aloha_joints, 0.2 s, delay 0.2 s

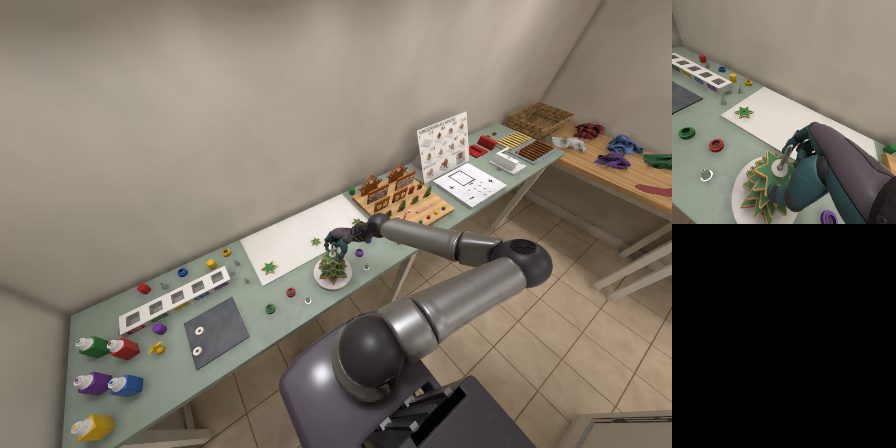R joints 98 81 70 115 -64 30 -5, 423 -150 157, -5 37 -93, 99 16 0, 31, tips 15 15 124, 15 79 125, 7 43 68, -10 41 60, -22 39 55. Torso joints 848. Base. Camera 6 109 891, 55 -36 -76, -55 -84 0
[1.711, 1.422, 1.213, 2.006, -1.115, 0.523, -0.090, 0.32, 0.015, 0.015, 0.124, 0.015, 0.079, 0.125, 0.007, 0.043, 0.068, -0.010, 0.041, 0.060, -0.022, 0.039, 0.055, 0.848, 0.000, 0.000, 0.000]

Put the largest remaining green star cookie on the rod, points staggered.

[1.719, 1.410, 1.238, 2.006, -1.093, 0.544, -0.094, 0.33, 0.015, 0.014, 0.124, 0.015, 0.079, 0.125, 0.006, 0.043, 0.074, -0.010, 0.041, 0.063, -0.022, 0.039, 0.058, 0.848, 0.000, 0.000, 0.000]
